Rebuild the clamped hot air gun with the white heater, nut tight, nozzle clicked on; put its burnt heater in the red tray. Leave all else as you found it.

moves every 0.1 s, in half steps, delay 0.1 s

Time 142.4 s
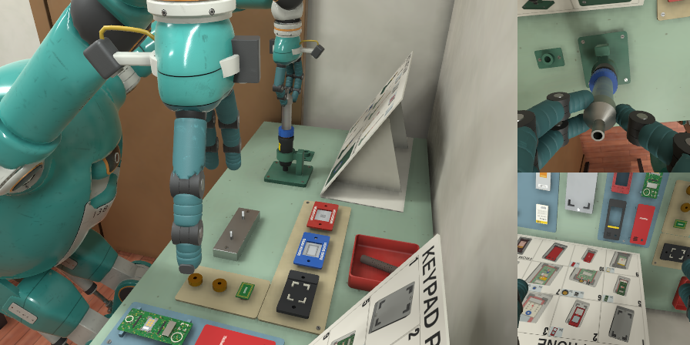C529 R488549327500600500509500600126t500425646i512574647m488574647e455521387 L516585491500600504453504412017t500517644i512483646m488482646e471538548

hold
hold
L500498500500502500500t500481492i500516494m500518493
Lt500493498i500506498m500506498
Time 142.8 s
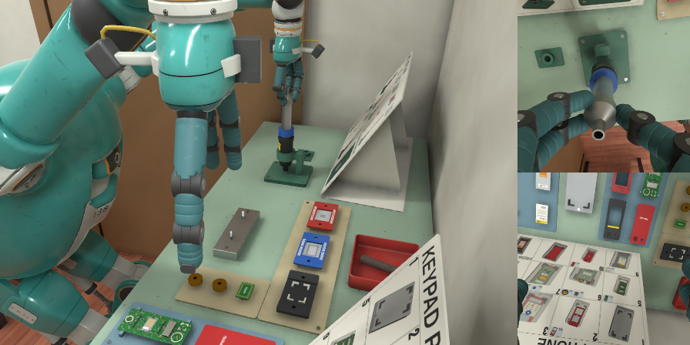C529 R488549327500600500509500600126t500425646i512574647m488574647e455521387 L516585491500600504453503412017t500517645i512484646m488482646e471538547

Lt500501500i500499500m500499500
Lt500502500i500498500m500498500
Lt500503500i500497500m500497500
L500496500t500503500i500496500m500496500
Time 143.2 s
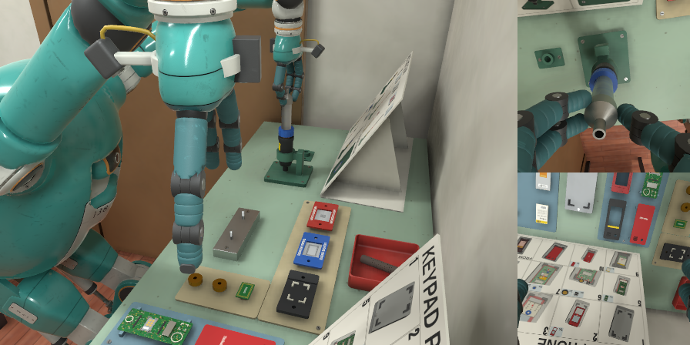C529 R488549327500600500509500600126t500425646i512574647m488574647e455521387 L516585491500600504453503412023t500520645i512481647m488479646e471538547

L500486500t500513500i500486500m500487500
L498472500t500520500i500480500m500481500
L498448498t500520500i500480500m500482500
L496426492e490470476
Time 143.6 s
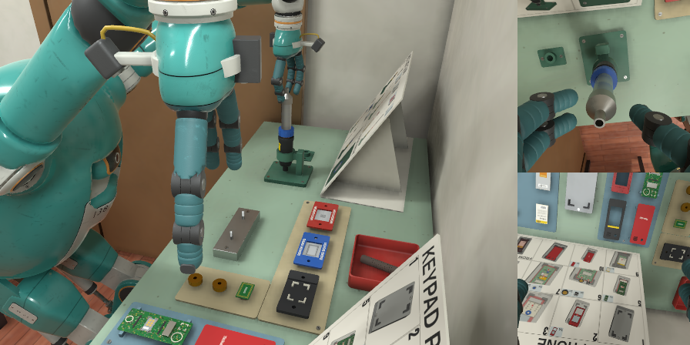C529 R488549327500600500509500600126t500425646i512574647m488574647e455521387 L516580491500600504453503412051t500535646i512467647m488466647e471537547

L482420468498500500500e490462464
L468428442496500500500
L460454424496500500500
L458482422496498500500
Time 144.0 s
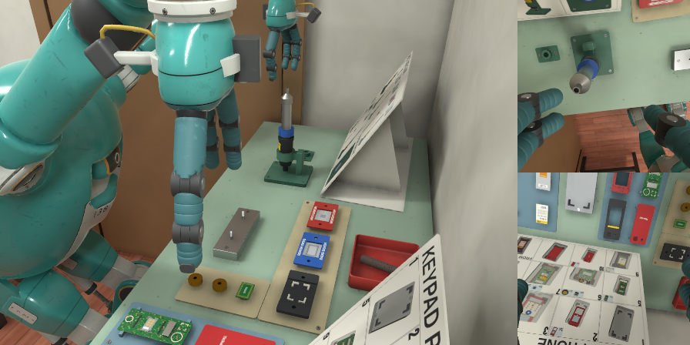C529 R488549327500600500509500600126t500425646i512574647m488574647e455521387 L511564482500600502452501412068t500543645i512458647m488458647e469530540

L466496438
L478500458
L490502478
hold
